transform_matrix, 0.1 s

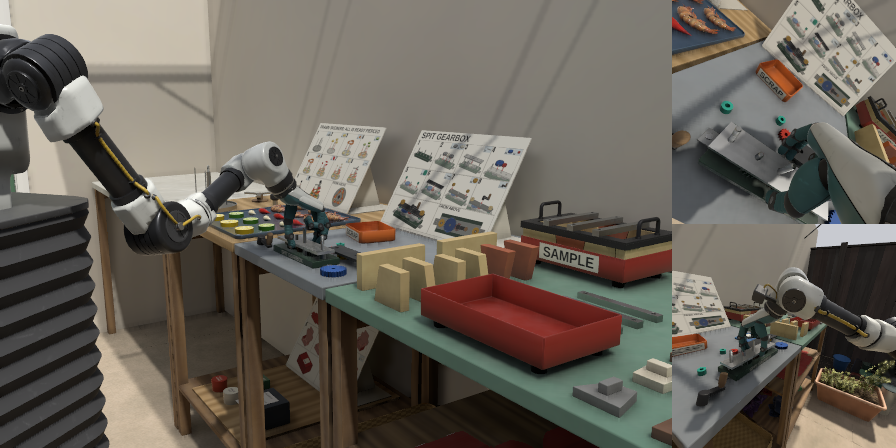R 562 -370 41, 0 0 -100, 81 -59 0, 50, tips 15 14 125, 24 79 125, 6 78 125, -10 40 66, -21 39 59. Base. Camera -785 -1014 386, 90 38 -20, 38 -92 -1
matrix: 0.593 0.805 0.001 0.562 0.805 -0.593 0.005 -0.370 0.004 -0.002 -1.000 0.041; gripper: 0.050; thumb: 0.015 0.014 0.125; index: 0.024 0.079 0.125; middle: 0.006 0.078 0.125; ring: -0.010 0.040 0.066; little: -0.021 0.039 0.059
base: 0.000 0.000 0.000

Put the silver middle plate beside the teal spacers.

matrix: 0.594 0.804 0.004 0.561 0.804 -0.594 0.004 -0.370 0.006 0.001 -1.000 0.039; gripper: 0.043; thumb: 0.015 0.018 0.125; index: 0.024 0.074 0.125; middle: 0.006 0.073 0.125
